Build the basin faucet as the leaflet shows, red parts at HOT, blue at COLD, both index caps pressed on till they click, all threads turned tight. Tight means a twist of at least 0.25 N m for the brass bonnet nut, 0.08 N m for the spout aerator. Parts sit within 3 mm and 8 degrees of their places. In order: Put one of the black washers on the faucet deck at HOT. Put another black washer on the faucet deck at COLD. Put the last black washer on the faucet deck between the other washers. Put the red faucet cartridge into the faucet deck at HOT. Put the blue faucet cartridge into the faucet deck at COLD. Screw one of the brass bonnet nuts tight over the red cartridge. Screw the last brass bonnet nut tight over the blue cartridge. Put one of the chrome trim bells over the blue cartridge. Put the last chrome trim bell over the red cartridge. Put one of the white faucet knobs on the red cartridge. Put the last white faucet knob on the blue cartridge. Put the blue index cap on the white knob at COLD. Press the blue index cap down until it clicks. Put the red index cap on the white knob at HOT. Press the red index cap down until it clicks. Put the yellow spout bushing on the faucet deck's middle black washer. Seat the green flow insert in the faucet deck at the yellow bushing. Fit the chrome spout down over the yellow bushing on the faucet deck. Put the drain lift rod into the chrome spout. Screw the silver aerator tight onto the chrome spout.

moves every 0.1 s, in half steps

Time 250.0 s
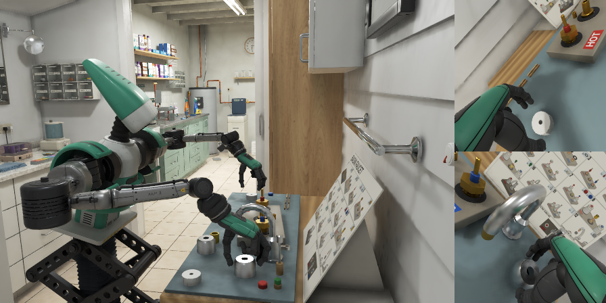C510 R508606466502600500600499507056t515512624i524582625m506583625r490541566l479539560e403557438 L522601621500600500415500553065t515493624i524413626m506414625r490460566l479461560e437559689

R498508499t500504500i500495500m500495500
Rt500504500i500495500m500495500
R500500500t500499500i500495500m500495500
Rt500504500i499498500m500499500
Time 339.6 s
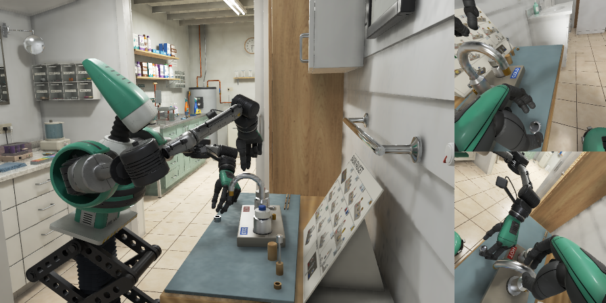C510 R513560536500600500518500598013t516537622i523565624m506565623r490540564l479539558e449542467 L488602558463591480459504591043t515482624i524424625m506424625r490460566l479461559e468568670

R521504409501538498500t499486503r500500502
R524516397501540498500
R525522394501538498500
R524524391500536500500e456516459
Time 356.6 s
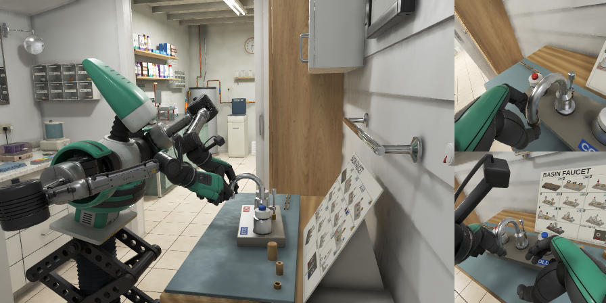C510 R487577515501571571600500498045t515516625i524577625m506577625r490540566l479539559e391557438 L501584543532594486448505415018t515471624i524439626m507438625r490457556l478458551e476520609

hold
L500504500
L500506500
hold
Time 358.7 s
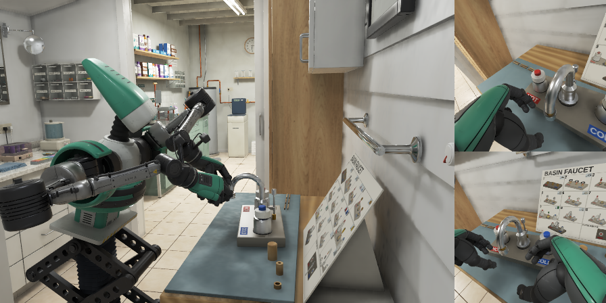C510 R488579518501571571600500498045t515517625i524577625m506577625r490540566l479539559e393557438 L494584548530592474433501426045t515483625i524423626m507423625r490459564l479460558e474514621

R505530564 L510502513485536494500l500500502
R506528556 L510502513485536494500r500500501
R503520540 L510502513487536495500l501501501
R501510520 L513502511487538495500
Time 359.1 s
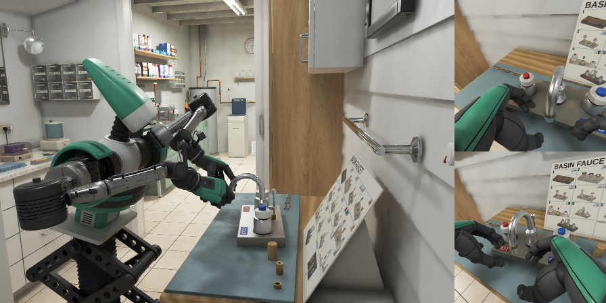C510 R489585529501571571600500499045t515516625i524577625m506577625r490540566l479539559e401558438 L496584550524588458416497445045t515483625i524423626m507423625r490459566l479461560e474519637

L514502508486538497500
L519502506486536497500e487534577
L525502503487536495500e485536571
R500498500 L521502506485536494500e479540574
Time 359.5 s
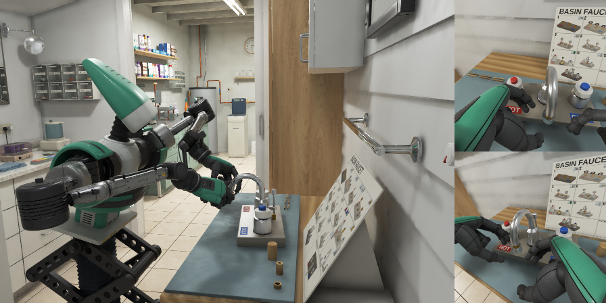C510 R489585530501571571600500498045t515516625i524577625m506577625r490540566l479539559e402558438 L499585550514583445405495470045t515483625i524423626m507423625r490459566l479461560e472526652

L514502514485536494500
L507502520487536495500
L504502521487536495500
L502504518486538497500
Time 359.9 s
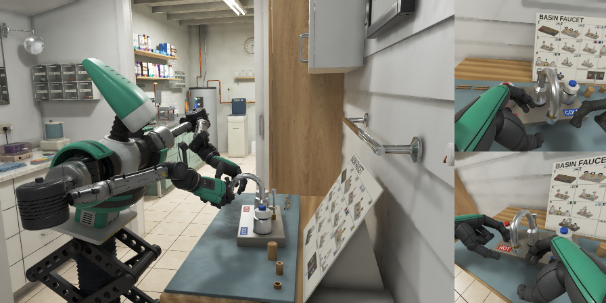C510 R489585530501571571600500498045t515516625i524577625m506577625r490540566l479539559e402557438 L500585553501577436400497495045t515483625i524423626m507423625r490459566l479461560e466536667

L500502515486536497500
L502502512489530496500
L501500507491522496500
L501500503494512498500
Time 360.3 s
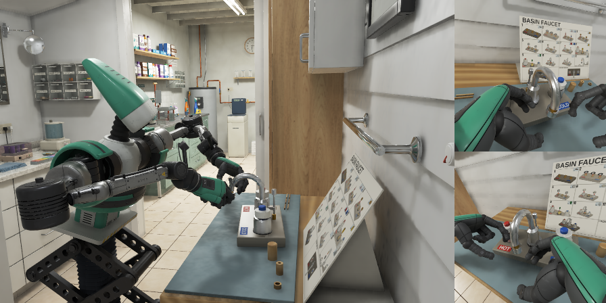C510 R489585530501571571600500498045t515516625i524577625m506577625r490540566l479539559e402557438 L500585555488571431402500517045t515483625i524423626m507423625r490459566l479461560e460543675

hold
hold
L500500500500500500500
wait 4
L498500499
hold
hold
hold
R502500501 L502500501
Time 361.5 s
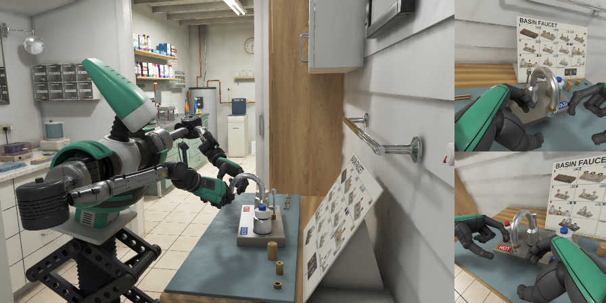C510 R489585530501571571600500498045t515516625i524577625m506577625r490540566l479539559e402557438 L500586555487571431402500519045t515483625i524423626m507423625r490459566l479461560e460544676

R505500504 L505500504 B498498500
R510500506 L510500506 B496496500
R514500508 L513498510e495496502 B493494500
R518498509 L515498510 B491493500
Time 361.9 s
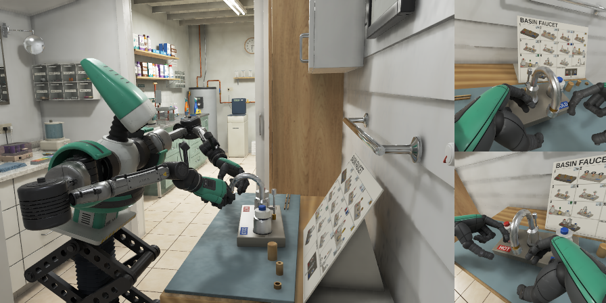C510 R489585530501571571600500498045t515516625i524577625m506577625r490540566l479539559e403557438 L500586555486571431402500519045t515483625i524423626m507423625r490459566l479461560e458544675

R520498514 L521498513 B489491500
R524500516 L524500516 B489490500
R526500515 L528500516 B489490500
R526500515 L528500516 B489490500
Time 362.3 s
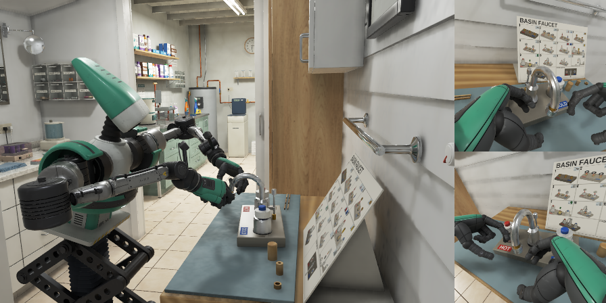C510 R489585530501571571600500499045t515516625i524577625m506577625r490540566l479539559e404557436 L500585555487571430402500519045t515483625i524423626m507423625r490459566l479461560e452544673

R526500517 L526500517 B489490500
R523498513 L522498515 B490491500
R517498511 L517498511 B491493500
R516500509 L516500509 B493494500
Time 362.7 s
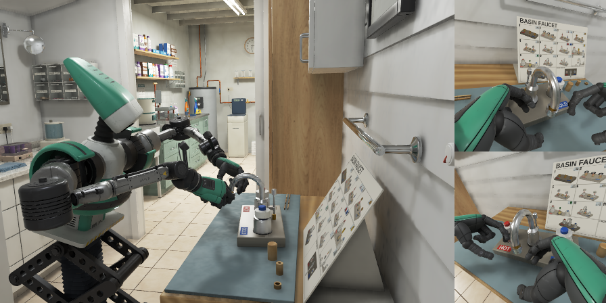C510 R489585530501571571600500499045t515516625i524577625m506577625r490540566l479539559e405557435 L500585555487571430402500519045t515483625i524423626m507423625r490459566l479461560e446544671

R510500506 L510502506 B495496500
hold
R502500501 L502500501
hold
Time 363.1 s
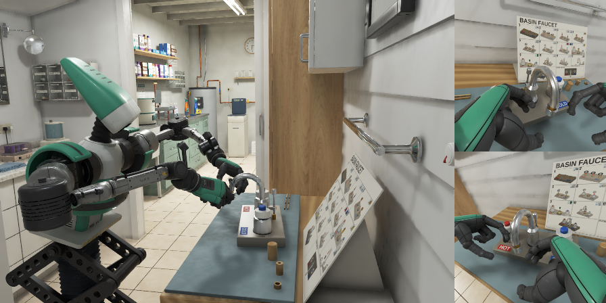C510 R489585530501571571600500498045t515516625i524577625m506577625r490540566l479539559e405557435 L500586555487571430402500519045t515483625i524423626m507423625r490459566l479461560e445545670

hold
hold
hold
R494498515 L498502482
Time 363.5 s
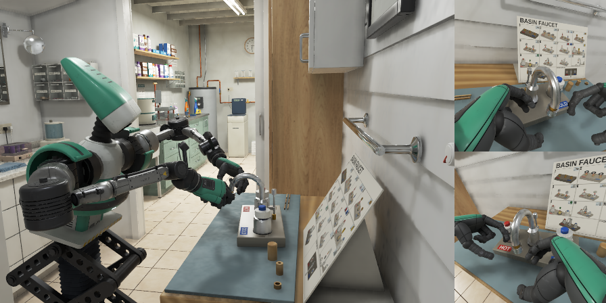C510 R489585530501571571600500498045t515516625i524577625m506577625r490540566l479539559e405557435 L500585555487571430402500519045t515483625i524423626m507423625r490459566l479461560e445545670

R493498529 L499504465
R497498533 L497504460
R504498527 L493500469
R512498520 L488498482
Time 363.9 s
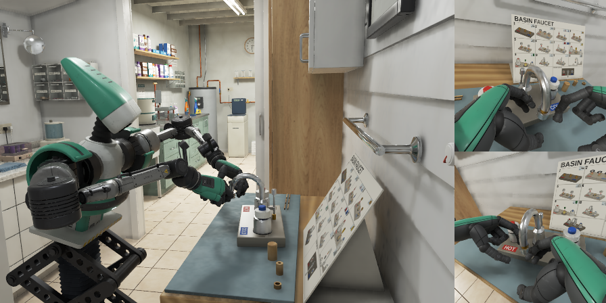C510 R489585535501571571600500498045t515516625i524577625m506577625r490540566l479539559e409556436 L499586548486571431402500519045t515483625i524423626m507423625r490459566l479461560e450543666

R515498512 L484498491
R516500498 L482498502
R516500487 L481500510
R521500485i501504501 L477500510i499504500
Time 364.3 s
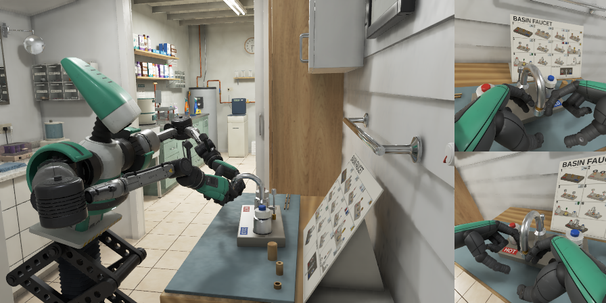C510 R491585536501571571600500499043t515516625i523572625m506577625r490540566l479539559e412557437 L496586548487571430402500519047t515483625i524419626m507423625r490459566l479461560e449543667

R527498491i501507501 L473498504i499505499
R526498504i501508501 L472498495i500506499
R524498510i501512501 L471500486i501509499
R521500506i502516502 L471502491i501511499
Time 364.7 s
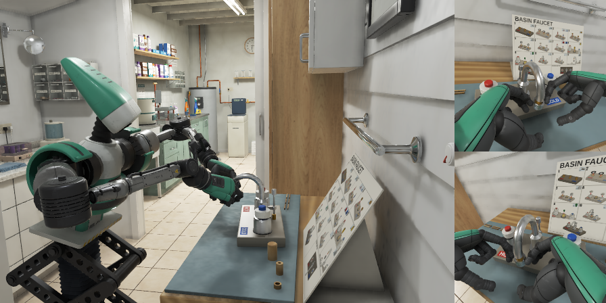C510 R496585534501571570600501498039t515516625i521564622m506577625r490540566l479539559e414557439 L492586550488571430401501517049t515483625i521416625m507423625r490459566l479461560e447544668

R513498499501500498500i504521503 L477502499i503513499e492496503
R488502487i502509501 L509502514i502504500
R463500479i500497500e459494479 L537498521i501498501
R451498498i499494500 L547498501i500496501
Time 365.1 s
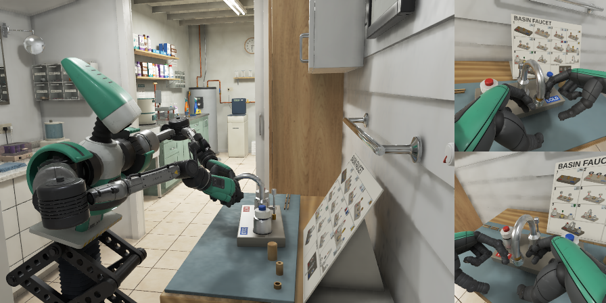C510 R495585533502571571600500498048t515517625i524582626m506577625r490540566l479539559e411557437 L493586551487571430402500519043t515483625i524426625m507423625r490459566l479461560e446544669

R456496523 L542498476
R478500528 L521502470
R502500516i500499500 L500500483i500499500
R515500500 L484500502
